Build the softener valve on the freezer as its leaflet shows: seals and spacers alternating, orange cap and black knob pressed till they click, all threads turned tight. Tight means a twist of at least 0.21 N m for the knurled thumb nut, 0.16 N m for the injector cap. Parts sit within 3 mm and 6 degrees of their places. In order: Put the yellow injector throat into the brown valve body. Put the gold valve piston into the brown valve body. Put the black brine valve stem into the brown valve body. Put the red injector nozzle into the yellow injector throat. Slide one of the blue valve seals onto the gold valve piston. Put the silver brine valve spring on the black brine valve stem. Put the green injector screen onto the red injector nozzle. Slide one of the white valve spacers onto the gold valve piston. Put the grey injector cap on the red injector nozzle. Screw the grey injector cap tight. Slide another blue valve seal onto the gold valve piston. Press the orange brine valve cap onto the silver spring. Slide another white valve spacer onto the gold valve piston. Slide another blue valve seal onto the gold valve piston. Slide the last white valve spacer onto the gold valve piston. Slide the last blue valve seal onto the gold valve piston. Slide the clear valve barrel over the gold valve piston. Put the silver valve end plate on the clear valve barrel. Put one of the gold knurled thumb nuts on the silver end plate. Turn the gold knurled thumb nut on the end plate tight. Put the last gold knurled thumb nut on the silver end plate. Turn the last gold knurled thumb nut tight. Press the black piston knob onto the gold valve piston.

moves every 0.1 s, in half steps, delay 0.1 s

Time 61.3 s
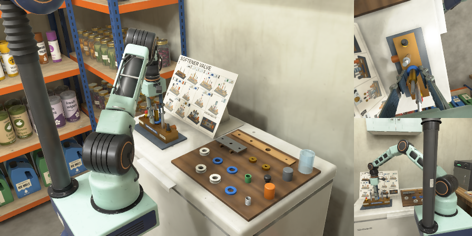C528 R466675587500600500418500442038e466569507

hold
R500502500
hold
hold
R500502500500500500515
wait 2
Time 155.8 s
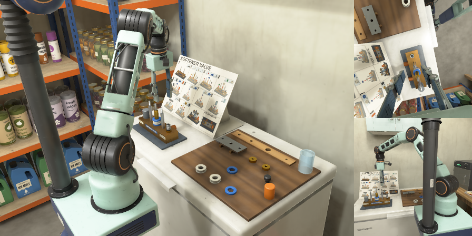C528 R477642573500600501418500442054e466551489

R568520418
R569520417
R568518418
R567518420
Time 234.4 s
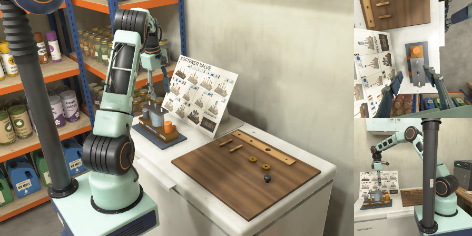C528 R475641579507600507430509429068e463551491

R583534439497474500500
R585536440496474502500
R586536438496476502500
R585534440497476500500
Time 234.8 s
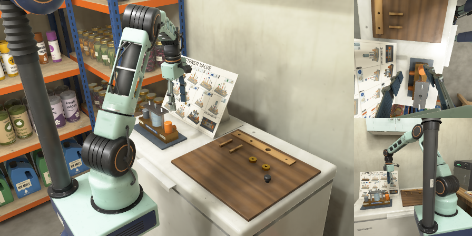C528 R494648565504600506445507417068e471548482

R582532440499476502500
R586534438497476500500
R586536438497476500500
R586536438497474500500
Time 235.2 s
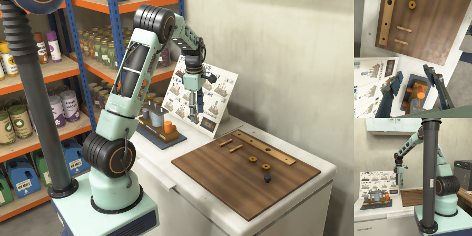C528 R513656552502600505462505408068e480548476

R583534439497474500500
R585534440497476500500
R585534440497476500500
R586534438497476498500e540520482
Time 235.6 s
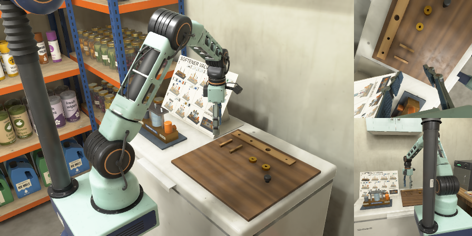C528 R531664538500600503481503402068e491551471

R584536437497476498500e540522482
R583534439497474500500e544526480
R581536442497476500500
R574536447498478499500
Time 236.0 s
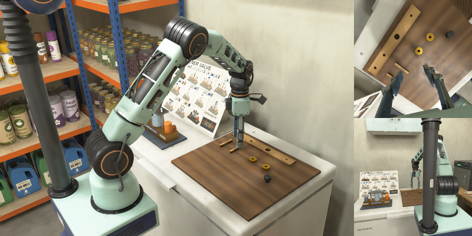C528 R550671524499600501500501400068e500556466

R551534463498486499500
R531530478498494499500
R514518490
hold
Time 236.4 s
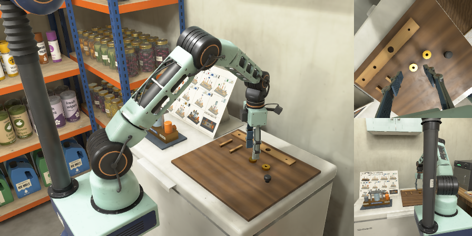C528 R560679516499600500509500400068e508562463

hold
R500500500501500498500
R500500500
hold
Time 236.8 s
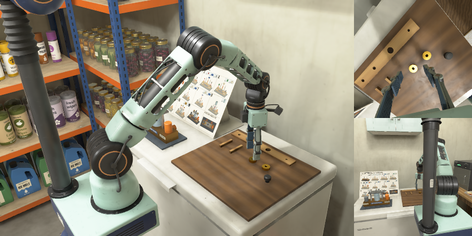C528 R560679516500600500509500400068e508562463

hold
hold
R500518500500500500478
R498534499
R500538497
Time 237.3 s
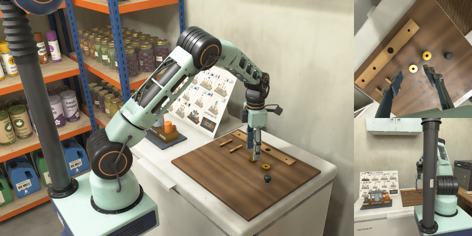C528 R560680516500600500509500400067e509563463

R501532498
R500520500
hold
hold
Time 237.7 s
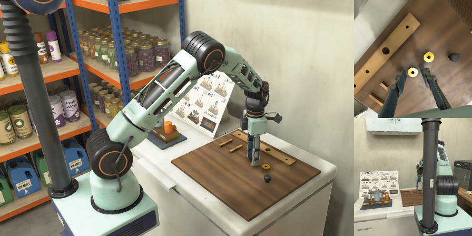C528 R560687516500600500509500400046e511566464

hold
R500500500500500500460
R500500500500500500460
R500500500500500500460
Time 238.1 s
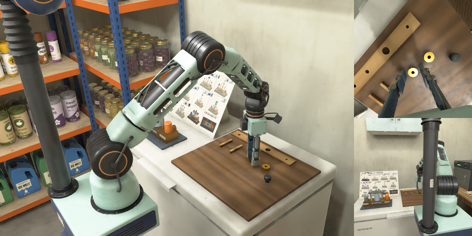C528 R560687516500600500509500400040e511566464

R500500500500500500465
hold
hold
R500490500
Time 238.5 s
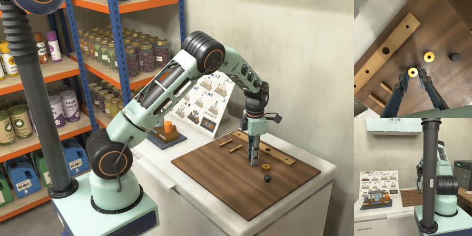C528 R560687516500600500509500400028e511566465

R499472502
R489450509500492500500
R473432520500478500500
R454430534500470500500
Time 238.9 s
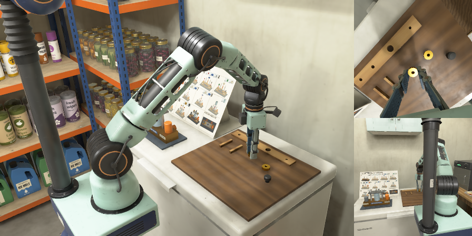C528 R558679518500600500514500401028e509563463

R438442546499468502500
R426456555499466502500
R423468560500466500500
R420472561500464500500
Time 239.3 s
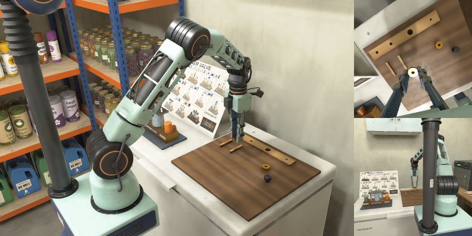C528 R544667528500600500538500408028e501556464

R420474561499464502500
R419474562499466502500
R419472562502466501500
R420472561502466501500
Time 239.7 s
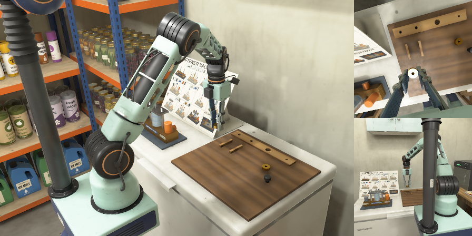C528 R526661542500600500562500421026e496554469

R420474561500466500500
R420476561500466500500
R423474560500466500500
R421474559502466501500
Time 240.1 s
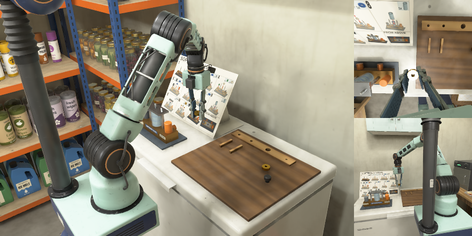C528 R509655556501600500580499441026e491554475

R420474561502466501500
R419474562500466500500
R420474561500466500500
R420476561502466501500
